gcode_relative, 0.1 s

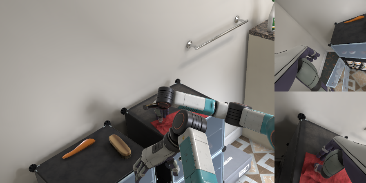R 530 -610 16, 1 0 -100, 21 -98 0, 15, tips 15 33 122, 21 62 123, 4 63 123, -13 63 120, -28 65 108. L 519 -33 249, 0 0 -100, -100 0 0, 93, tips 15 10 122, 21 -103 119, 4 -105 123, -13 -106 119, -28 -102 98. Camera 446 761 1057, 11 -84 -54, -99 -6 -10

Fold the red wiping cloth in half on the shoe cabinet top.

T1 G91 G1 X-0.9 Y-0.1 Z-0.2 A0.0 B0.0 C0.0 S19.5
T1 M100 (thumb) 0.6 -1.7 -0.2
